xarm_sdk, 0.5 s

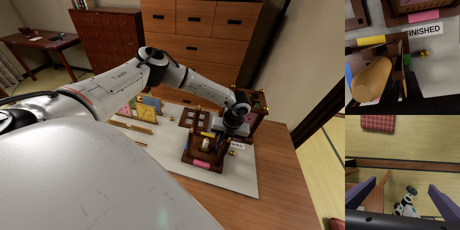R 400 -570 501, 0 0 -100, -91 -41 0, 128. L 523 165 68, 0 0 -100, 46 -89 0, 15. Base. Head 46 45. Camera 126 59 624, 49 52 -70, 73 -69 0
right.set_servo_cartesian([400.1, -570.3, 500.9, 180.0, -0.1, -65.9])
right.set_gripper_position(850)
left.set_servo_cartesian([523.3, 164.8, 68.3, -179.9, -0.1, 27.6])
left.set_gripper_position(98)
base.move(0.0, 0.0, 0.0)
head.move(46.5, 44.7)

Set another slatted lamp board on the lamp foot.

right.set_servo_cartesian([400.5, -570.3, 501.1, 180.0, -0.3, -65.8])
left.set_servo_cartesian([523.3, 166.1, 95.1, -179.9, -0.1, 27.2])
head.move(46.3, 44.7)
